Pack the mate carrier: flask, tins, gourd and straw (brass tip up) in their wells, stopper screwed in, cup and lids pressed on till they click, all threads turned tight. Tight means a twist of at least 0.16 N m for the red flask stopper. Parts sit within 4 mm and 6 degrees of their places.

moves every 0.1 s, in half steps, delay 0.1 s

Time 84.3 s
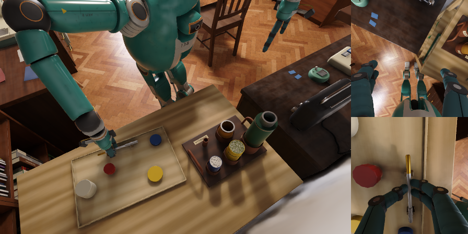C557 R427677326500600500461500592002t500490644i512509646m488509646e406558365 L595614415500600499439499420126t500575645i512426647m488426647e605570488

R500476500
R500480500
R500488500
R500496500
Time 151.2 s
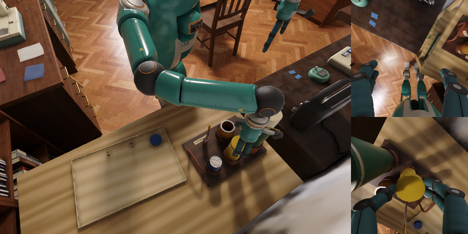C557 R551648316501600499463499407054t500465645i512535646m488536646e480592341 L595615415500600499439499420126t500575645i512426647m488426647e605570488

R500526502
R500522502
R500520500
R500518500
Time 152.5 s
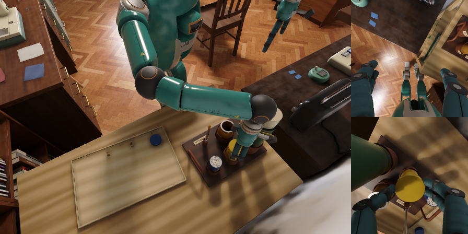C557 R551656317501600499463499407057t500463645i512536646m488537646e480596341 L595615415500600499439499420126t500575645i512426647m488426647e605570488

Rt500497500i500504500m500504500
Rt500497500i500504500m500504500
Rt500497500m500502500
hold
R500492500t500498500
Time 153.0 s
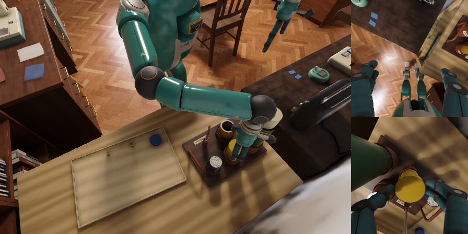C557 R551656317501600499463499407064t500459645i512540646m488541646e480596341 L595615415500600499439499420126t500575645i512426647m488426647e605570487

R500482500
R500476500t500505500i500495500m500495500
R500476500
R500484500i500495500m500495500
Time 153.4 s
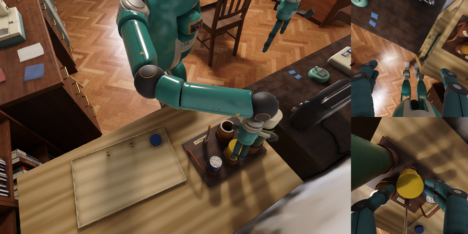C557 R551652317501600499463499407059t500462645i512537646m488538646e480594341 L595615415500600499439499420126t500575645i512426647m488426647e605570488

R500494500t500505500i500495500m500495500
Rt500501500i500499500m500500501
Rt500505500i500496500m500496500
Rt500503500m500497500
Rt500505500i500494500m500489500
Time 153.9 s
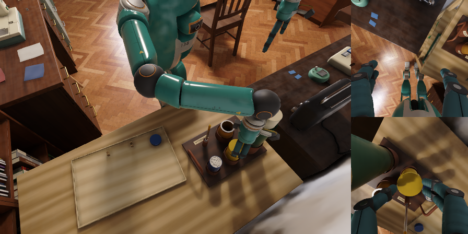C557 R551651317501600499463499407050t500467645i512533647m488534646e480593341 L595615415500600499439499420126t500575645i512426647m488426647e605570488

Rt500505500i500495500m500495500
Ri500495500m500495500
Rt500504500i500495500m500496500
Rt500504499i500497499m500496499
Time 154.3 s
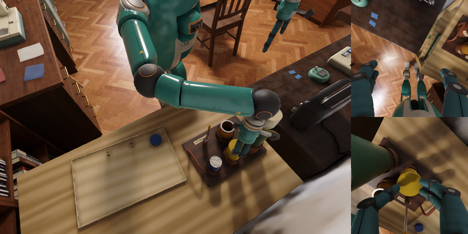C557 R551651317501600499463499407038t500472645i512527647m488527647e480593341 L595615415500600499439499420126t500575645i512426647m488426647e605570488

Rt500512497i500491498m500491498
Rt500502500i500498500m500498500
Rt500507498i500494499m500494499
Rt500495502i500503501m500503501
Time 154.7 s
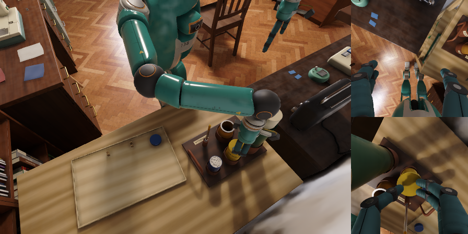C557 R551651317501600499463499407023t500480644i512520645m488520645e480593341 L595615415500600499439499420126t500575645i512426647m488426647e605570488

R500506500
R500512500t500495502
R500516500
R500516500
R500522500
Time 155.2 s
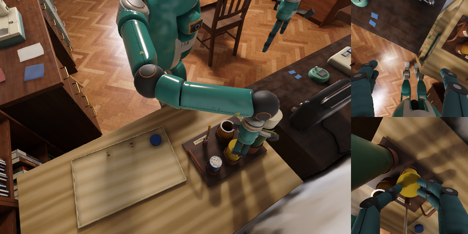C557 R551652317501600499463499407031t500476645i512524646m488523646e480594341 L595614415500600499439499420126t500575645i512426647m488426647e605570488

R500526500m500502501
R500528498
Rt500498501
R498530498m500502502
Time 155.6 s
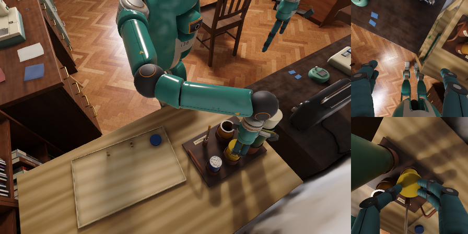C557 R551652317501600499463499407031t500476645i512524646m488523646e480594341 L595615415500600499439499420126t500575645i512426647m488426647e605570487

Ri500501501
hold
Rm500503502
R500528500t500498501
R500520500i500501502m500503503
R500512500t500494502i500505502m500507503
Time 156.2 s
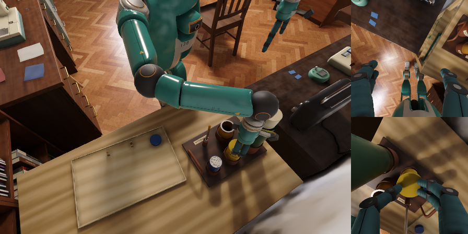C557 R551652317501600499463499407031t500476645i512524646m488523646e480594341 L595615415500600499439499420126t500575645i512426647m488426647e605570487

R500506500t500493501m500508502
R500502500t500492501i500506501m500509502
R498492500t500495501i500506501m500509502
R494482502t500498500i500507500m500509501e492482497
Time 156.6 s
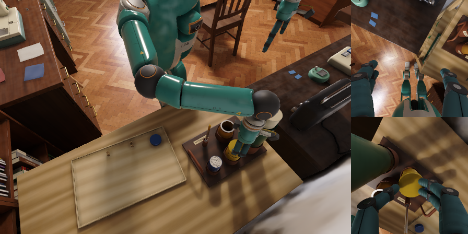C557 R551651317500600499463499407044t500469646i512529648m488530648e480594341 L595615415500600499439499420126t500575645i512426647m488426647e605570488

R480464504t500492499i500511499m500511499
R459452511t500490499i500511499m500509498
R432444517
R412444521
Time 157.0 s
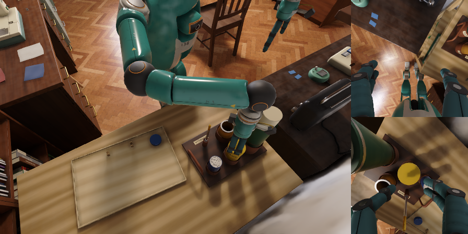C557 R544643319501600498463499407061t500461646i512539647m488539647e474590340 L595614415500600499439499420126t500575645i512426647m488426647e605570488

R400454524i500501500m500501500
R396472526
R396502528
R398532526
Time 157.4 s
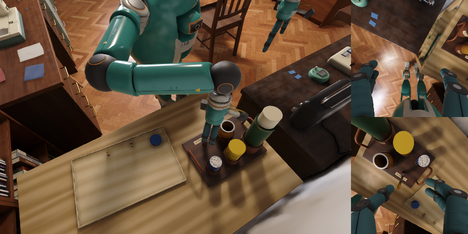C557 R520635325501600498463499407065t500459645i512541647m488541647e446581340 L595614415500600499439499420126t500575645i512426647m488426647e605570488

R402558524
R406572523
R408578525
R408580525
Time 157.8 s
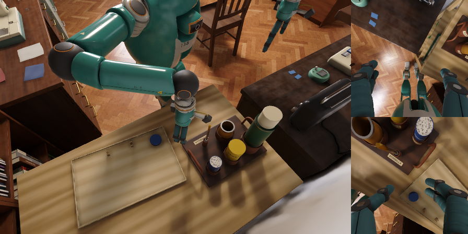C557 R498650331501600499463499407065t500459645i512541647m488541647e426576346 L595614415500600499439499420126t500575645i512426647m488426647e605570488

R408582523
R410580521
R418570520
R430560519
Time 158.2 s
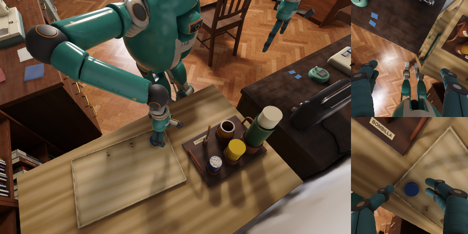C557 R478666336501600499463499407065t500459645i512541647m488541647e417569353 L595614415500600499439499420126t500575645i512426647m488426647e605570488

R451544514
R471526508
R486512503
hold
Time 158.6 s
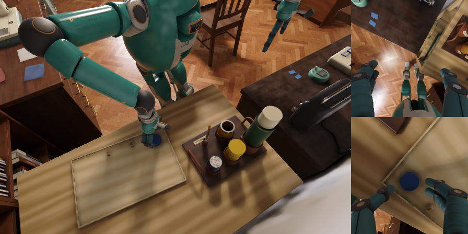C557 R471673338501600499463499407065t500459645i512541647m488541647e415567354 L595615415500600499439499420126t500575645i512426647m488426647e605570488

hold
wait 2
R502510500t500503500i500498500m500498500
R502520500t500509499i500493499m500493499
R500530500t500504500i500497500m500497500
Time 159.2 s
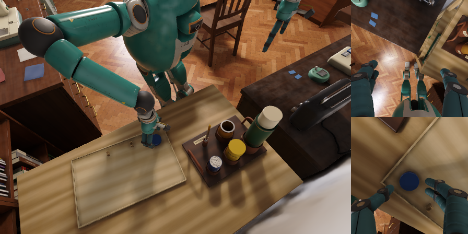C557 R471675338501600499463499407063t500460645i512540647m488540647e415568354 L595615415500600499439499420126t500575645i512426647m488426647e605570488

R502538500t500510499i500492499m500492499
R502532500t500499500i500499500m500499500
R500520500
Rt500496501
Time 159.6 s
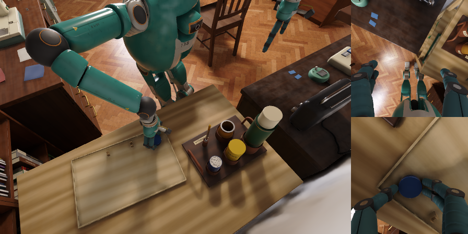C557 R471681338501600499463499407051t500466645i512534646m488534646e417573351 L595615415500600499439499420126t500575645i512426647m488426647e605570488

R500502502
hold
Rt500504500i500496500m500496501
Rt500505500i500495500
Rt500505500m500495500
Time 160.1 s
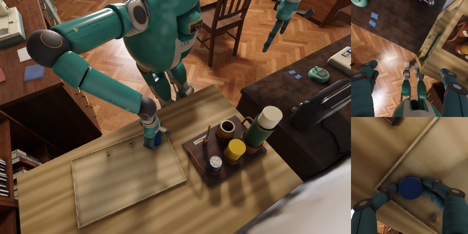C557 R471681338501600499463499407052t500465646i512534646m488535646e417573351 L595615415500600499439499420126t500575645i512426647m488426647e605570488

Rt500505500i500495500m500495500
Rt500500499i500500501m500495500
Rt500503500i500498500m500498500
Rt500511497i500492498m500492498
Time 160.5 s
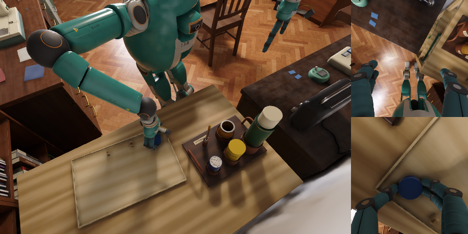C557 R471681338501600499463499407047t500468646i512531647m488533647e417573351 L595615415500600499439499420126t500575645i512426647m488426647e605570488

Rt500519495i500486496m500487497
R500500502t500520494i500485496m500485497
R500490500t500520494i500484496m500484496
R500478500500500500500
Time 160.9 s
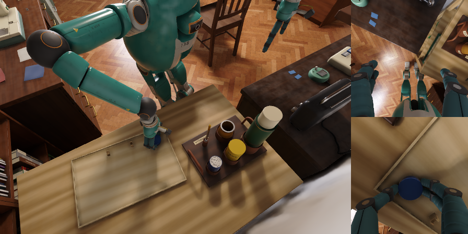C557 R471681338501600499463499407044t500470645i512530646m488532646e417572352 L595615415500600499439499420126t500575645i512426647m488426647e605570487

R500468500m500484497
R500468500
R500480500
hold
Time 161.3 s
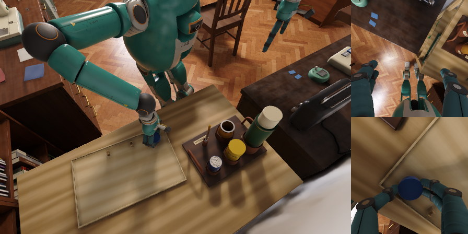C557 R471676338501600499463499407044t500470645i512530646m488532646e416569353 L595614415500600499439499420126t500575645i512426647m488426647e605570488

hold
hold
R510494495
R523486488500498500500
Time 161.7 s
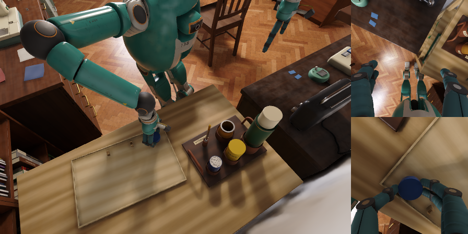C557 R471675338501600499463499407044t500470645i512530646m488532646e415568354 L595615415500600499439499420126t500575645i512426647m488426647e605570488

R542474477500496500500
R559462466500496500500
R573454460500494500500
R584448454500492500500e543536469
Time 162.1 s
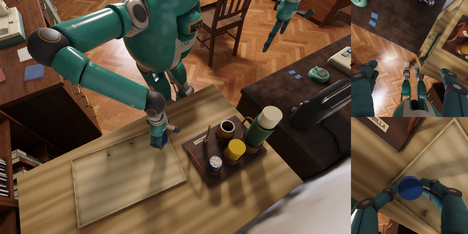C557 R482668332501600499466499406043t500470645i512530646m488532646e418572351 L595615415500600499439499420126t500575645i512426647m488426647e605570488

R588446453500492500500e557534466
R590448453500492500500e567532467
R590452453498492500500e571538469
R590454451498492500500e580534472
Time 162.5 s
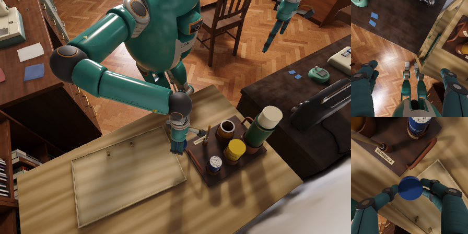C557 R502656321501600499472500404043t500470645i512530646m488532646e430580344 L595614415500600499439499420126t500575645i512426647m488426647e605570487

R590472451500494500500
R592482451500494500500
R584498456498492500500
R569512463498494500500
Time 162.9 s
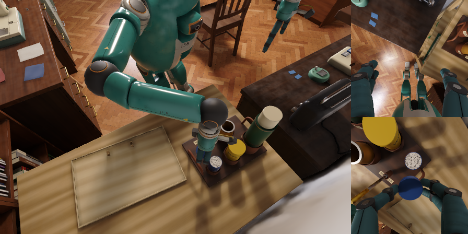C557 R524651310501600500478500402043t500470645i512530646m488532646e454589338 L595615415500600499439499420126t500575645i512426647m488426647e605570487

R548518472498496500500
R529514482
R513506491
hold
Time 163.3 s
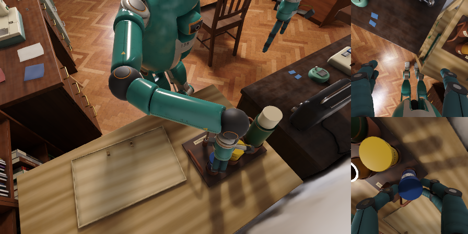C557 R531654306500600499480499402043t500470645i512530646m488532646e463592338 L595615415500600499439499420126t500575645i512426647m488426647e605570487

hold
hold
hold
R500508502
R502514502
